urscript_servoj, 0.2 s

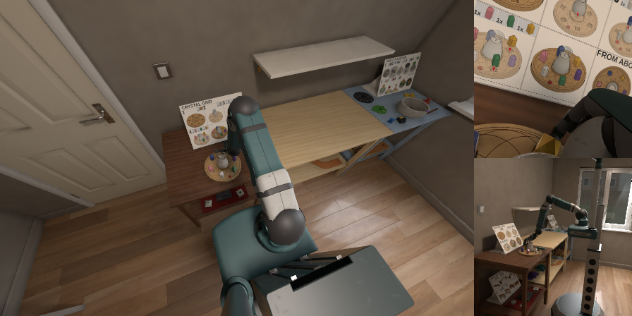R joints 0 62 105 -29 27, 628 31 802, 12 28 -95, 93 -36 2, 9, tips 15 30 124, 15 65 125, 7 44 67. Torso joints 721. Base. Head -19 56. Camera 7 150 1661, 53 -18 -83, -32 -95 0
servoj([-0.0034, 1.0795, 1.8401, -0.4995, 0.4746])
rq_move(231)
set_thumb([0.015, 0.030, 0.124])
set_index([0.015, 0.065, 0.125])
set_middle([0.007, 0.044, 0.067])
set_torso([0.721])
set_base([0.000, 0.000, 0.0000])
set_head([-0.3283, 0.9771])

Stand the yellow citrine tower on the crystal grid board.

servoj([-0.0040, 1.0677, 1.8503, -0.4977, 0.4751])
rq_move(218)
set_thumb([0.015, 0.026, 0.124])
set_index([0.015, 0.070, 0.125])
set_base([0.000, 0.000, -0.0001])
